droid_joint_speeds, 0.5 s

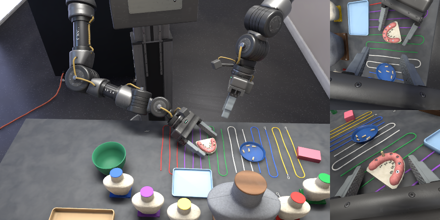R joints 44 12 -72 81 -8 -25 -130, 616 99 16, 59 69 -43, 76 -65 0, 89. L joints 108 32 -122 103 -38 0 -136, 600 154 151, 30 -36 -88, -82 37 -43, 60. Torso joints 776. Camera 1187 -133 759, -71 11 -69, 17 99 -2

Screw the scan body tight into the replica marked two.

[0.02, 0.04, 0.02, 0.10, -0.05, -0.07, 0.04, 0.19, 0.00, 0.00, 0.00, 0.00, 0.00, 0.00, 0.00, 0.45, 0.000]
